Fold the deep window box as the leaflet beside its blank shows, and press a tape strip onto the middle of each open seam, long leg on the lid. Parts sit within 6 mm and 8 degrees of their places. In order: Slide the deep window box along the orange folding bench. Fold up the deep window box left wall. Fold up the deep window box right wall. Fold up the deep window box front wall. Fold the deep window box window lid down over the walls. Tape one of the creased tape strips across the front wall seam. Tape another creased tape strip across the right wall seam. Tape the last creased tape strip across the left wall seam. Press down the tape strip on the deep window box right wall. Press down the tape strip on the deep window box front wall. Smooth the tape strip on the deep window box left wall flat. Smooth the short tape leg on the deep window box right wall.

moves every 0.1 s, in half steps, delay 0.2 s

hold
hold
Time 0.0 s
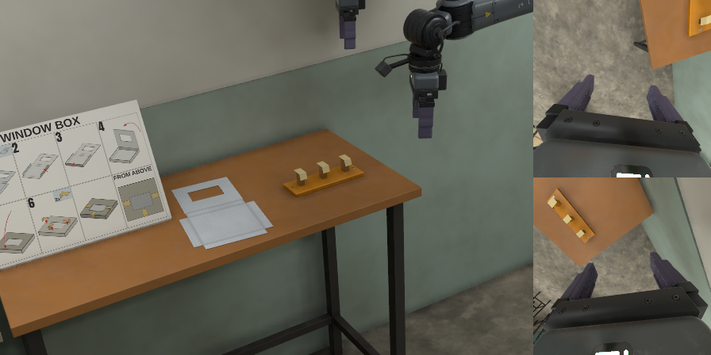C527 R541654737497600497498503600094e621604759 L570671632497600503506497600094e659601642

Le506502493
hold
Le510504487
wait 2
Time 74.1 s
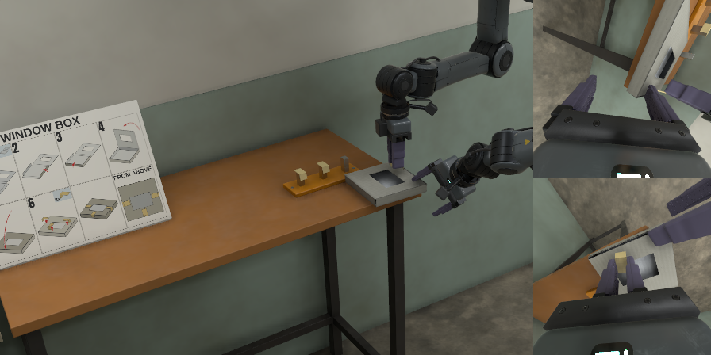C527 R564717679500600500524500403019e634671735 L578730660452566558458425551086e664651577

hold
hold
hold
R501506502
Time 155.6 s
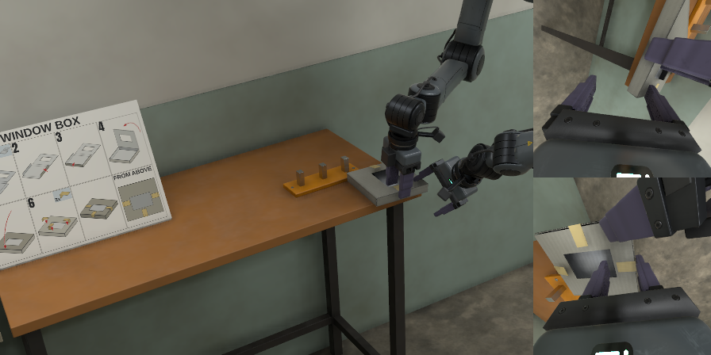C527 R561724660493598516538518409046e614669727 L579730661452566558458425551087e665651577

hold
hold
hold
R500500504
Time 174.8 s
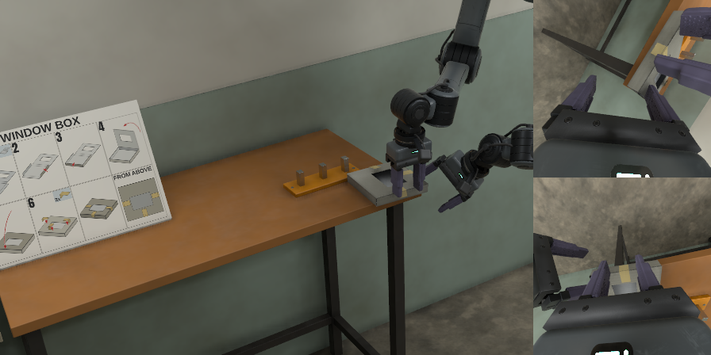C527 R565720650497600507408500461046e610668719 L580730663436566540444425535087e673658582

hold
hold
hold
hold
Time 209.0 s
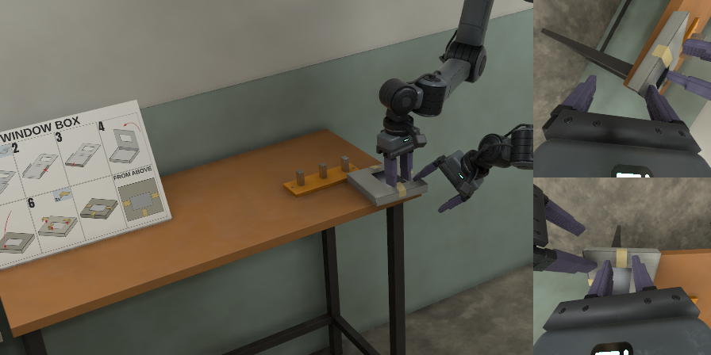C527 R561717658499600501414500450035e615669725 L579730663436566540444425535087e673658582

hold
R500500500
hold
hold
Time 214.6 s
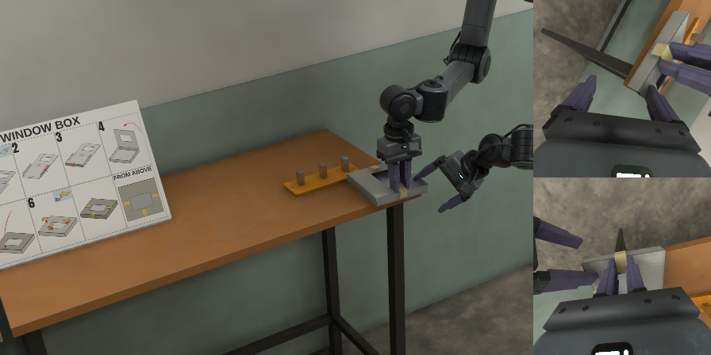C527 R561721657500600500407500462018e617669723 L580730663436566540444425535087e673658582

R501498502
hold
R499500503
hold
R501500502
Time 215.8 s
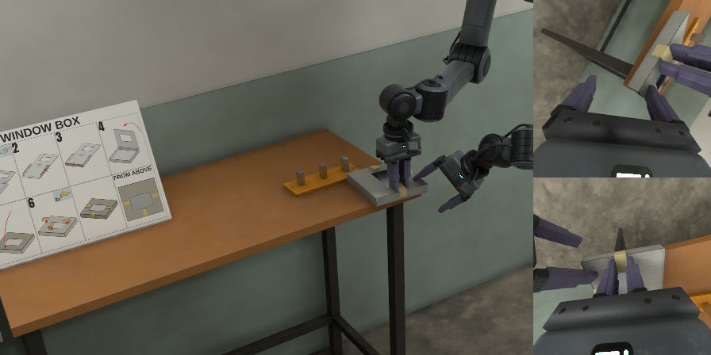C527 R561721658500600500407500462018e617669723 L580730663436566540444425535087e673658582

R500500500
R501500502
hold
R499500503
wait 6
R499500503
hold
hold
hold
R501500502
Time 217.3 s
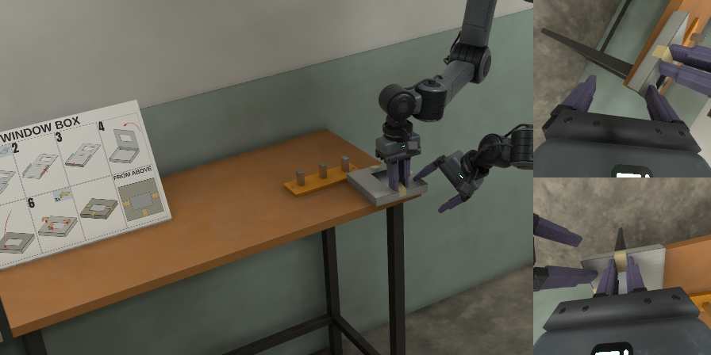C527 R561721658500600500407500462018e617670723 L579730663436566540444425535087e673658582

hold
R500500500
hold
hold
R500500500500500500515
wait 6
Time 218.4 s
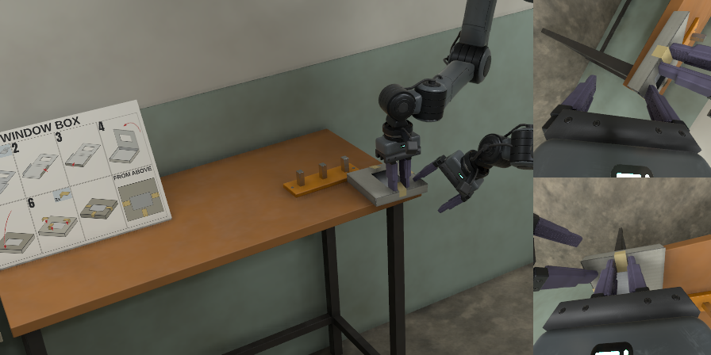C527 R561721658500600500407500462033e617669723 L579730663436566540444425535087e673658582

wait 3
R503492501500500500513
R503484501
R500480500
R500480500500496500500
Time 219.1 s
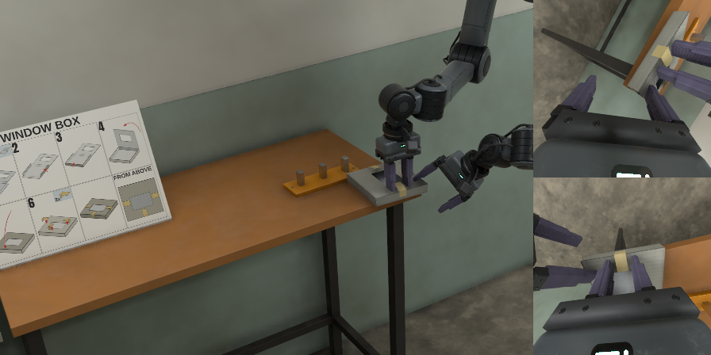C527 R561721658500600500407500462033e617669724 L580730663436566540444425535087e673658582

R501488497503480501500
R501498497504460500500
R499500494505442502500
R499500492508428503500
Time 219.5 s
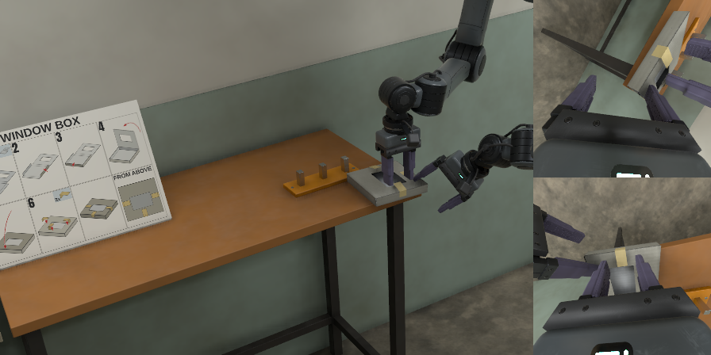C527 R561717658499600501410500456046e614669725 L579730663436566540444425535087e673658582

R499500492508422503500
R499502492508422503500
R499502492508424503500
R499500492505424502500
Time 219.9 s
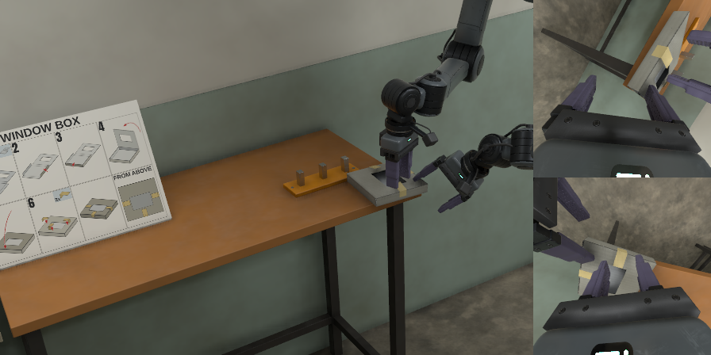C527 R561717657496600505444502417046e613669726 L579730663436566540444425535087e673658582

R498500490505422502500
R500500489508424503500
R499500492508436503500
R499502494505452502500
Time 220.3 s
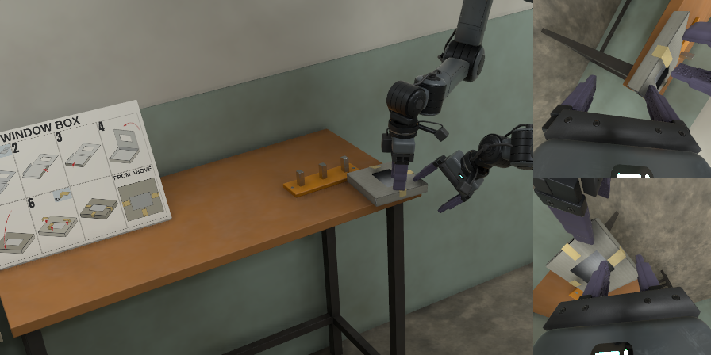C527 R560717655490599506500507400046e614669726 L580730663436566540444425535087e673658582

R500506496502474499500
R503510497
R503512497
R502510499
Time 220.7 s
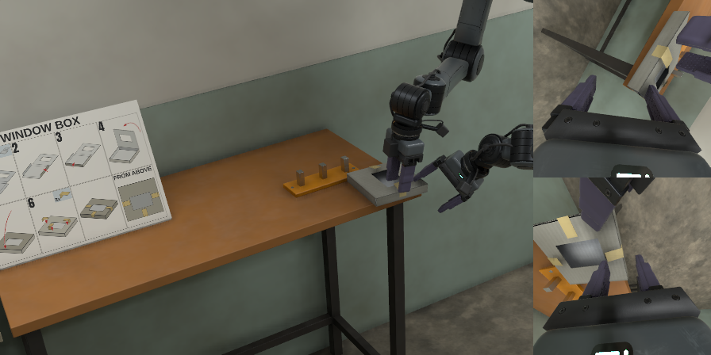C527 R560718653487599506537511408046e614669726 L580730663436566540444425535087e673658582

hold
hold
R502500499
hold
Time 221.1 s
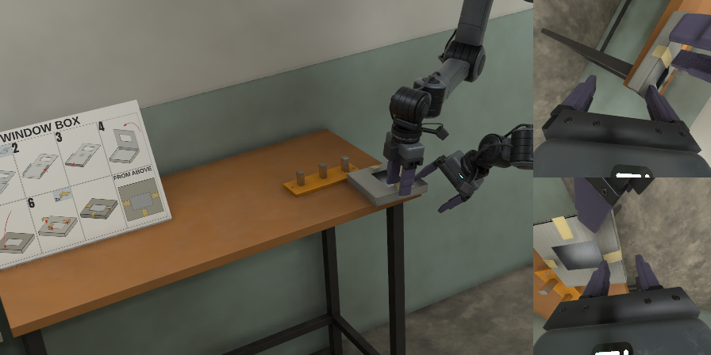C527 R560719653487599506537511408046e614669726 L580730663436566540444425535087e673658582

hold
R501506502
R501510502
R501510502
R501508502
R501506502
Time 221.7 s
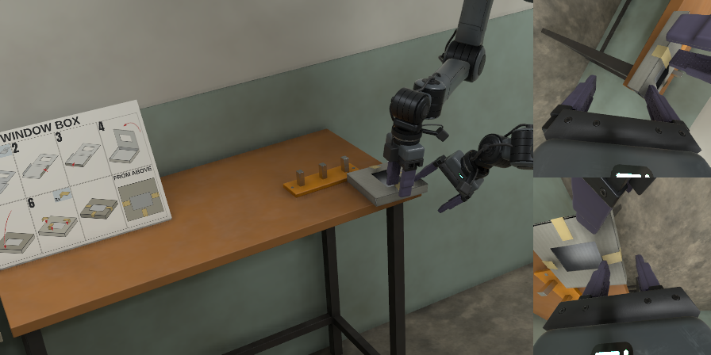C527 R560720653487599506537511408046e615669726 L580730663436566540444425535087e673658582

R501504502
R498504501
hold
hold
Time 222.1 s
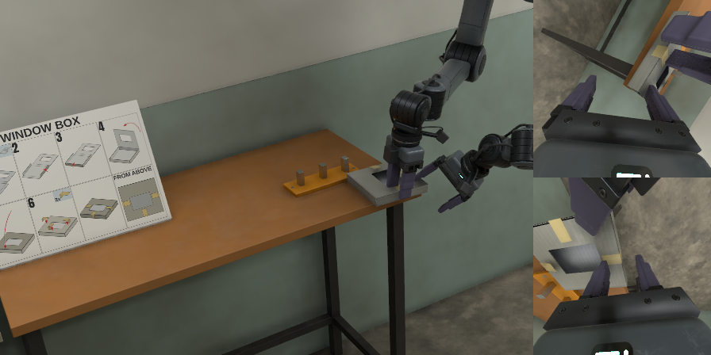C527 R560722653487599506537511408046e615669726 L580730663436566540444425535087e673658582

R502502499
hold
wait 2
R501502502
hold
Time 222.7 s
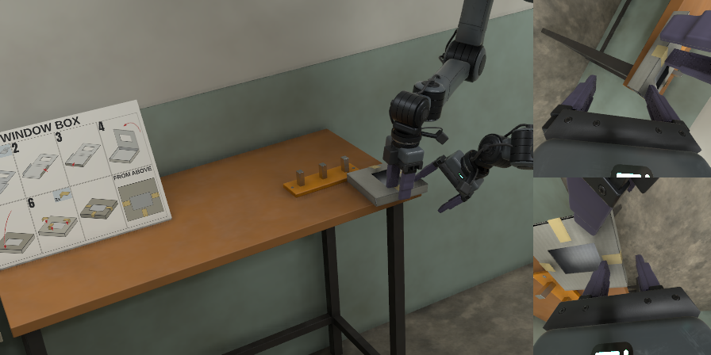C527 R560722653487599506537511408046e615669726 L579730663436566540444425535087e674658582

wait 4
R502500499
hold
R500498500
R500496500
R500494500
R502492499
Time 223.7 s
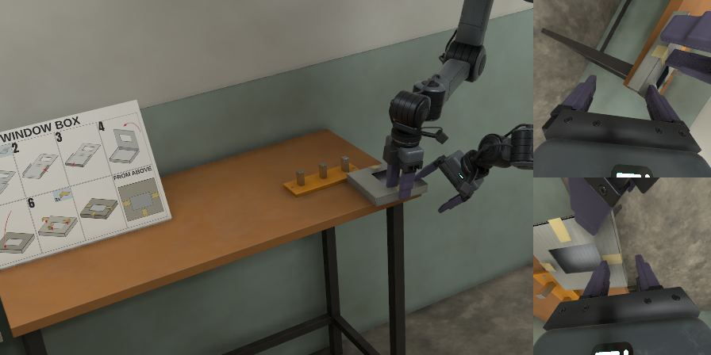C527 R560722653487599506537511408046e615669726 L580730663436566540444425535087e673658582

R502488499
R501486502
R501492502
hold
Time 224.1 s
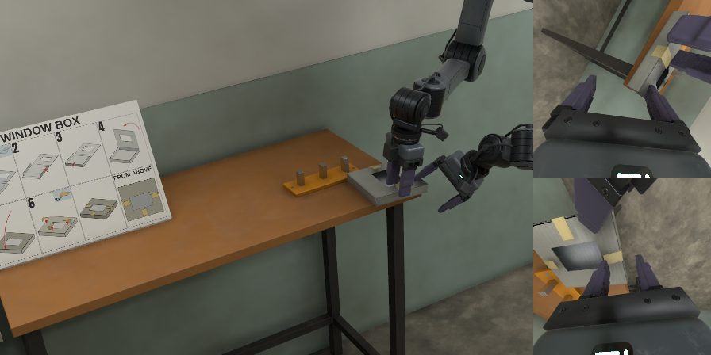C527 R560719653487599506537511408046e615669727 L580730663436566540444425535087e673658582

hold
R502506499
R501512497
R502512499
R501510502
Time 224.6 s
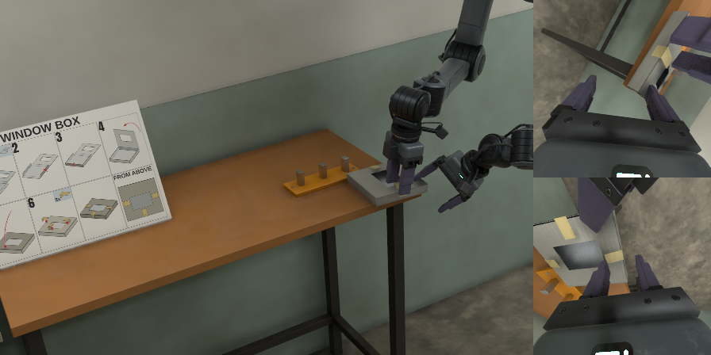C527 R560719653487599506537511408046e614669727 L579730663436566540444425535087e673658582

R501508502
R501506502
R500504500
hold
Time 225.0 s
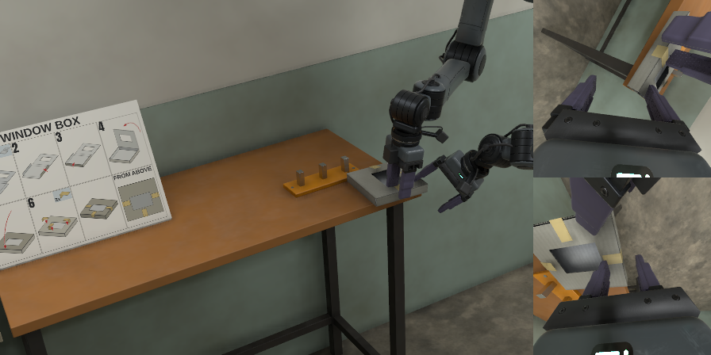C527 R560722653487599506537511408046e615669727 L580730663436566540444425535087e673658582

R500502500
hold
R501504502
hold
hold
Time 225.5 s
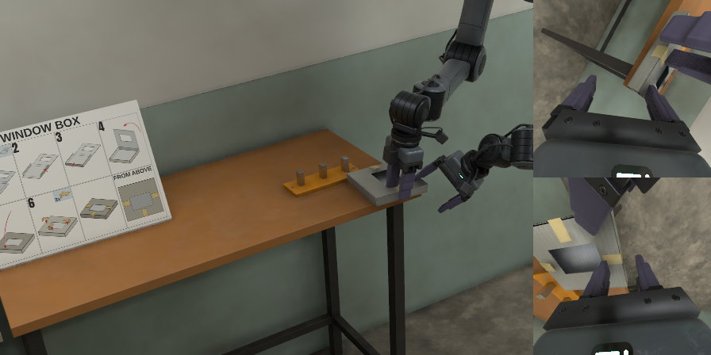C527 R560722653487599506536511408046e615669726 L579730663436566540444425535087e673658582

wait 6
R501502502
hold
R501500502
hold
R502498499
R502496499
R500494500
R500494500
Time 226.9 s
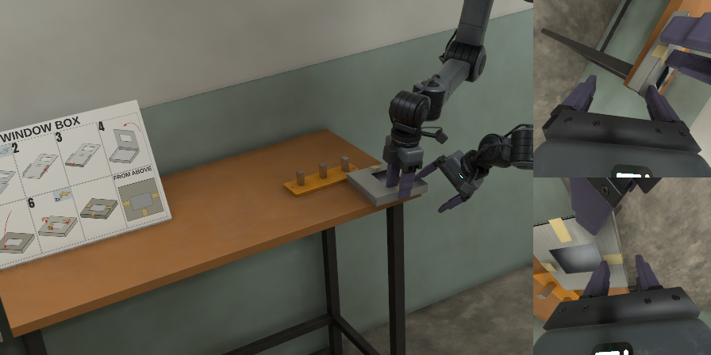C527 R560722653487599506537511408046e615669727 L579730663436566540444425535087e673658582

hold
R502498499
hold
hold
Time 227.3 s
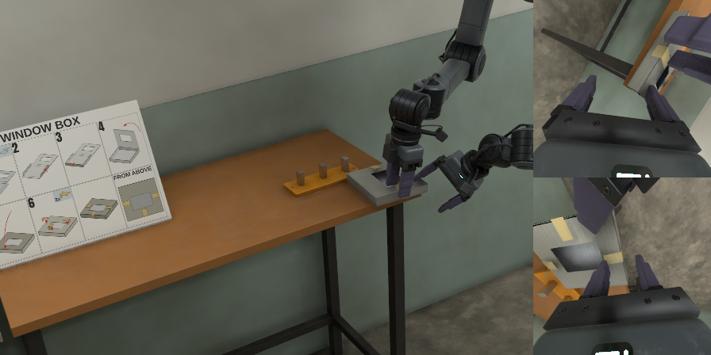C527 R560721653487599506537511408046e615669727 L579730663436566540444425535087e673658582

hold
R500492500500500500490
R500486500
R501484502
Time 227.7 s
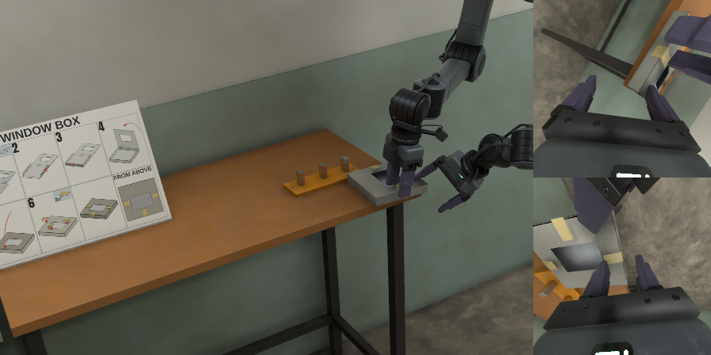C527 R560720653487599506537511408046e615669727 L579730663436566540444425535087e673658582

R501488502500504500500
R502492504497520499500
R504498505496540500500
R505500506495558498500
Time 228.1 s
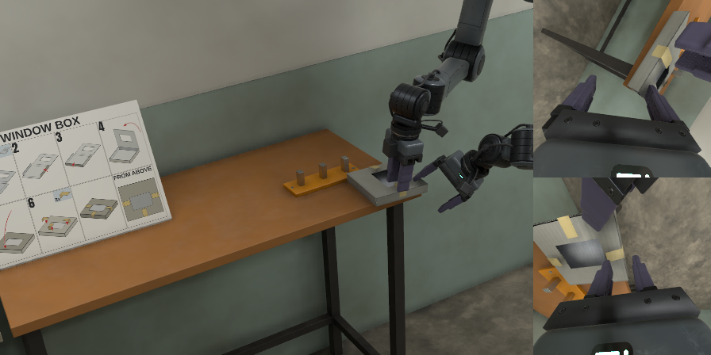C527 R559717653487599506535511407036e614669727 L579730663436566540444425535087e673658582

R504500509494572496500
R502500510492578497500
R504500509492578497500
R504500509492578497500
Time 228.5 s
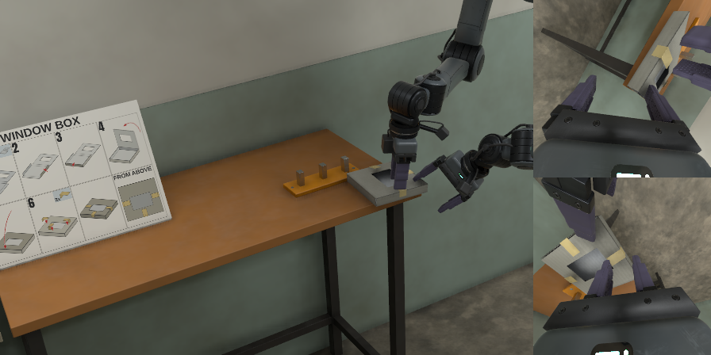C527 R560717655491599507494506400036e614669726 L579730663436566540444425535087e673658582

R503500507492578497500
R504500509494576496500
R504500509494574496500
R503500507495564498500
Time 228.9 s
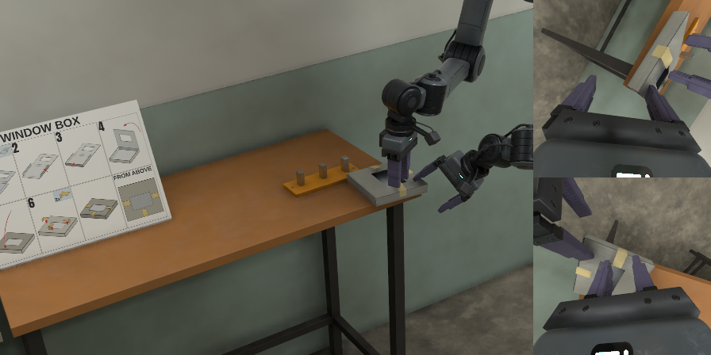C527 R561717657497600504439501421036e614669725 L579730663436566540444425535087e673658582

R502502505495548498500
R501510502497526499500
R502518499500508500500
R502518499
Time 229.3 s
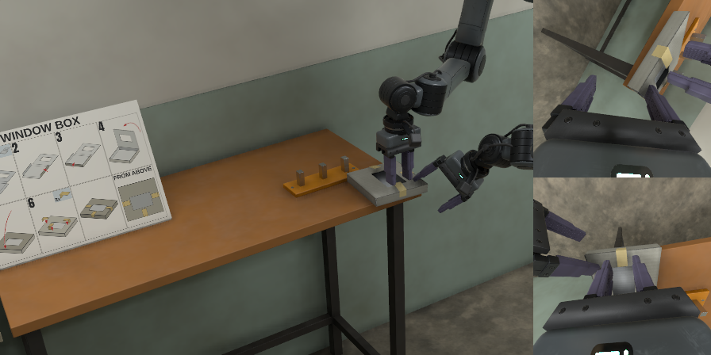C527 R561717658500600500409500459036e615669725 L579730663436566540444425535087e673658582

R501516502
R500510500
R500506500
hold
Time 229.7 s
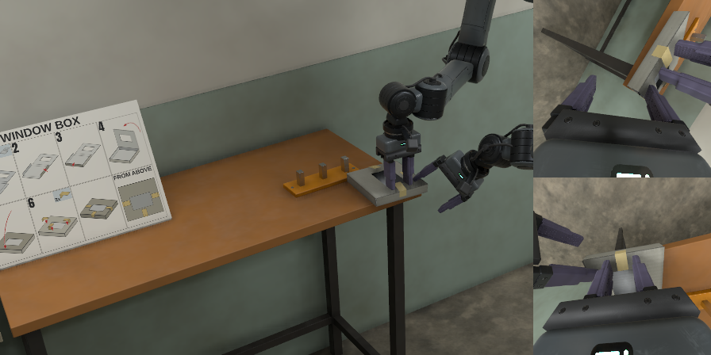C527 R561720658500600500407500462036e617669724 L579730663436566540444425535087e673658582

hold
hold
R502500499500500500480
hold
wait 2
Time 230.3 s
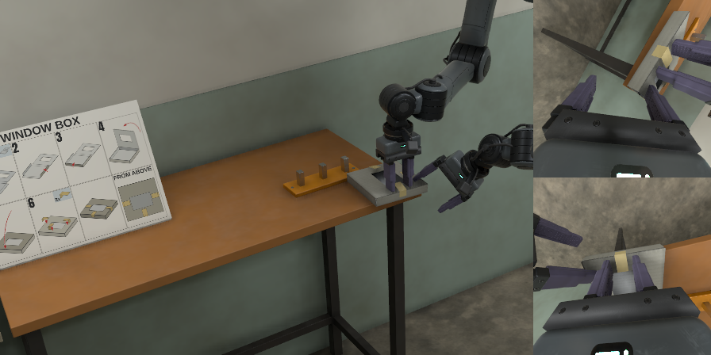C527 R561721658500600500407500462036e617669723 L580730663436566540444425535087e673658582

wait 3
R501500502500500500497
hold
hold
R502500499505500502500
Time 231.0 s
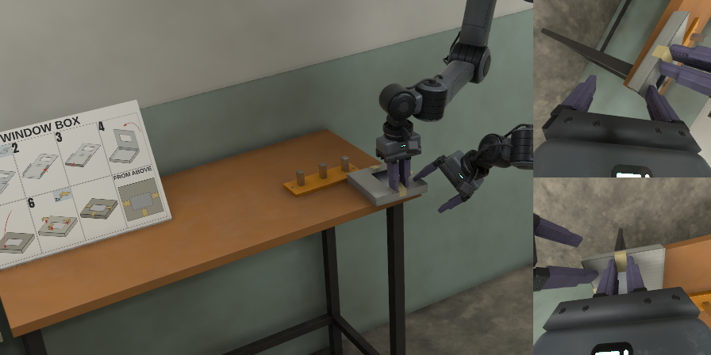C527 R561721658500600500407500462018e617670724 L580730663436566540444425535087e673658582

R502500499510500502500
R500498500511500504500
R502498499509500505500
R500500500505500502500
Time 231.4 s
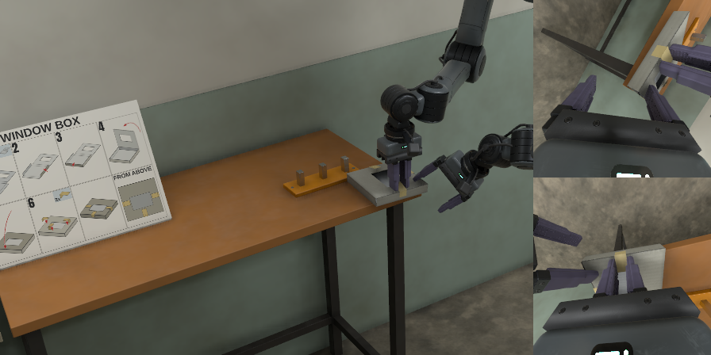C527 R561721658499600505407500462018e614669724 L580730663436566540444425535087e673658582

R501500502
R501496502
R502494499
R502494499
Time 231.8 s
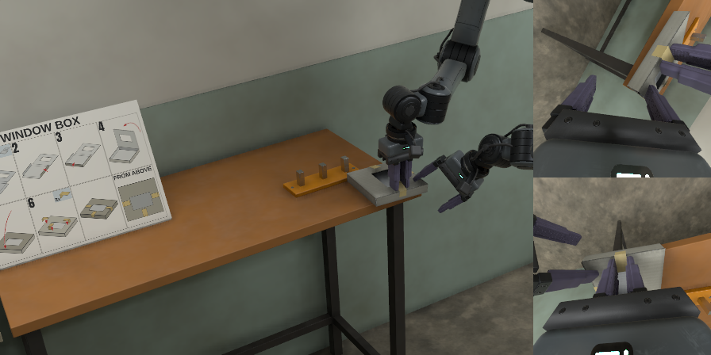C527 R561721658497600508407500462018e611668725 L580730663436566540444425535087e673658582

hold
hold
hold
R501488497
R504478494497500499500
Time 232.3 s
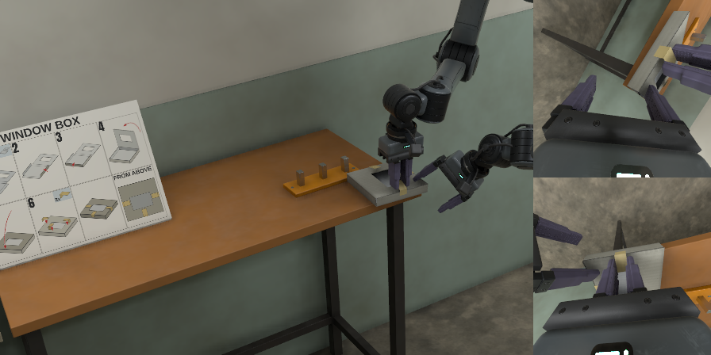C527 R561720658497600508407500462018e610668725 L580730663436566540444425535087e673658582

R504472489489500496500
R506474489486500493500
R505480491
R503488497497500499500
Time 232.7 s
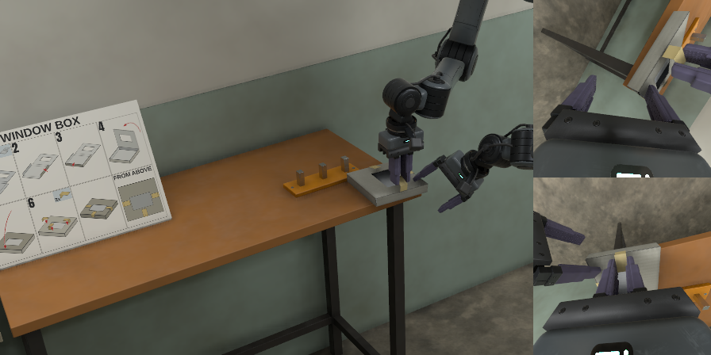C527 R562716657498600504407500462018e610668725 L580730663436566540444425535087e674658582

R502496499
R503504501
R501518502
R499532507
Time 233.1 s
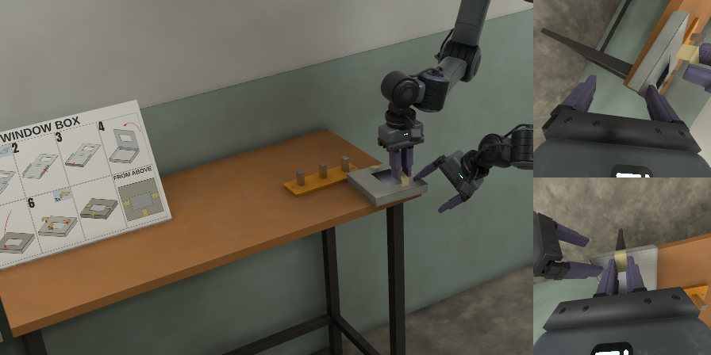C527 R562713655500600500407500462018e611668725 L580730663436566540444425535087e673658582

R498536510
R498530510
R498520505
R499512503
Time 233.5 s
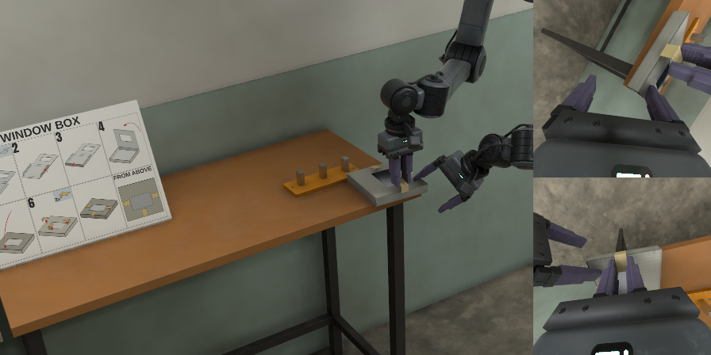C527 R562718657500600500407500462018e615669724 L580730663436566540444425535087e673658582

R499506503
R499502503
R499500503
R499500503
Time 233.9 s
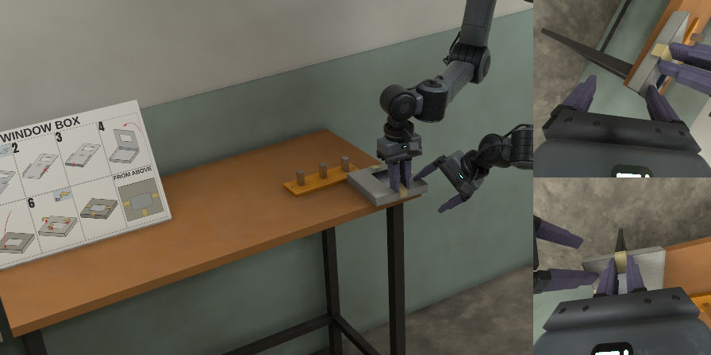C527 R561721658500600500407500462018e617669723 L580730663436566540444425535087e673658582

hold
hold
hold
hold
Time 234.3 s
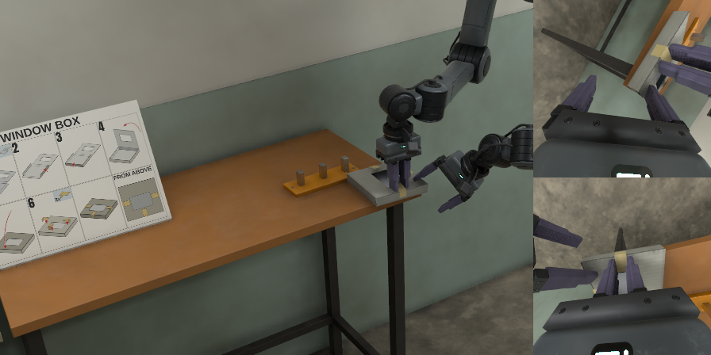C527 R561721658500600500407500462018e617669723 L580730663436566540444425535087e673658582

hold
R501500502
hold
hold
hold
hold
hold
hold
R500498500
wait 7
R502498499
R503492497
R505482491
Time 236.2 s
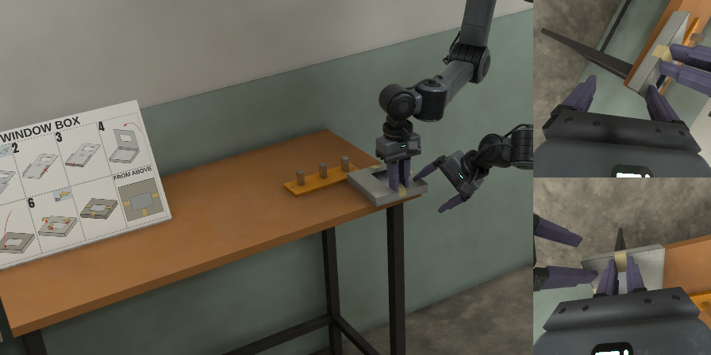C527 R561721658500600500407500462018e617669723 L580730663436566540444425535087e673658582

R507472490
R507468490
R504470489
R501482493
